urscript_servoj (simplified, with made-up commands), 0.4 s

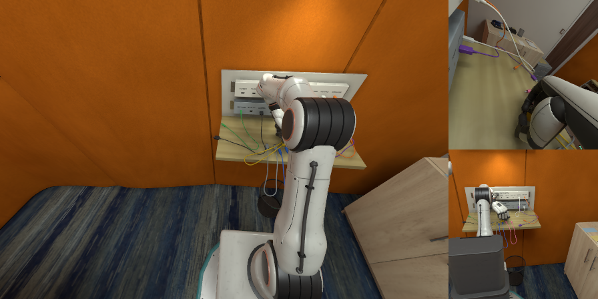R joints -1 27 83 -69 117 100, 590 -117 877, 3 -8 -100, -67 -75 4, 0, tips 25 51 154, 26 81 156, 9 62 100, -14 57 89, -30 56 80. Torso joints 353. Base. Camera 20 162 1418, 67 4 -74, 7 -100 0
servoj([-0.0261, 0.4766, 1.4568, -1.2124, 2.0454, 1.7368])
rq_move(255)
set_thumb([0.025, 0.051, 0.154])
set_index([0.026, 0.081, 0.156])
set_middle([0.009, 0.062, 0.100])
set_ring([-0.014, 0.057, 0.089])
set_little([-0.030, 0.056, 0.080])
set_torso([0.353])
set_base([0.000, 0.000, 0.0000])

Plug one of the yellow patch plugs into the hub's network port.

servoj([-0.0391, 0.4423, 1.5028, -1.2074, 1.9831, 1.7645])
set_thumb([0.026, 0.059, 0.151])
set_index([0.028, 0.073, 0.152])
set_middle([0.009, 0.062, 0.094])
set_ring([-0.014, 0.059, 0.083])
set_little([-0.030, 0.057, 0.076])
set_base([0.000, 0.000, 0.0001])
